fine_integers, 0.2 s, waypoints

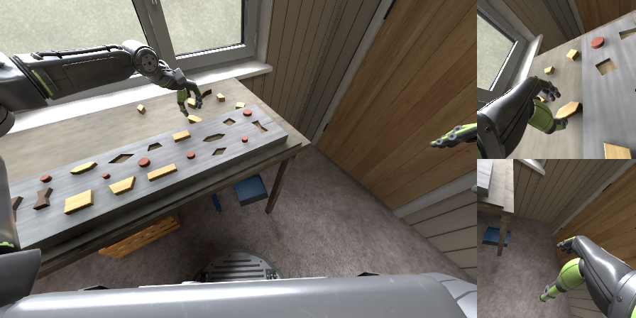R 279 -471 160, 1 0 -100, 99 -16 1, 96, tips 15 -12 123, 21 106 124, 4 106 125, -13 107 122, -28 104 102. L 620 148 81, 0 0 -100, -84 55 0, 46, tips 15 -16 124, 24 -77 125, 6 -77 125, -10 -41 66, -21 -39 60. Base. Head -2 51. Camera 96 -4 425, 63 -2 -78, -4 -100 0
27879,-47065,16007,23931,20309,139,9600,1495,-1205,12306,2111,10566,12424,395,10634,12532,-1254,10669,12162,-2814,10436,10223,62023,14828,8064,-14913,27629,53,4628,1535,-1585,12435,2382,-7715,12544,595,-7711,12522,-986,-4053,6566,-2142,-3933,5979,0,0,0,-405,8931

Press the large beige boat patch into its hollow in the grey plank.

27878,-47071,16010,23924,20304,160,9600,1492,-1200,12307,2113,10562,12425,393,10631,12533,-1256,10666,12164,-2815,10434,10224,61975,14833,7391,-14886,27620,41,4588,1550,-1640,12417,2378,-7762,12539,592,-7717,12519,-990,-4070,6565,-2129,-3929,5936,-4,-7,-1,-406,8931
